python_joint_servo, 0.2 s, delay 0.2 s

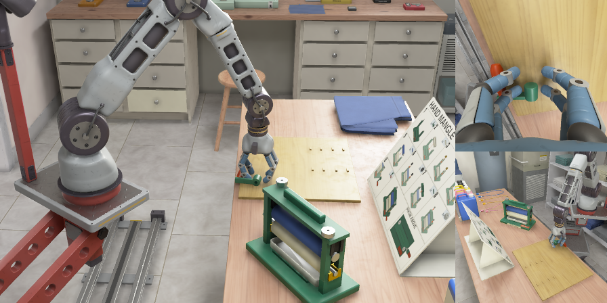R joints 33 37 117 6 24 29, 710 -264 31, 6 1 -100, 40 -92 2, 34, tips 19 -25 147, 18 25 147, -18 25 147, -18 -25 147. Torso joints 404. Base. Camera -551 -1165 947, 68 55 -47, 63 -78 -1
arm.servo_j([0.575, 0.640, 2.038, 0.098, 0.420, 0.500])
arm.gripper.move(0.034)
arm.move_thumb(0.019, -0.025, 0.147)
arm.move_index(0.018, 0.025, 0.147)
arm.move_middle(-0.018, 0.025, 0.147)
arm.move_ring(-0.018, -0.025, 0.147)
torso.move(0.404)
base.move(0.000, 0.000, 0.000)

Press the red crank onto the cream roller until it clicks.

arm.servo_j([0.575, 0.646, 2.039, 0.101, 0.410, 0.497])
arm.gripper.move(0.035)
arm.move_middle(-0.018, 0.019, 0.147)
arm.move_ring(-0.018, -0.020, 0.147)
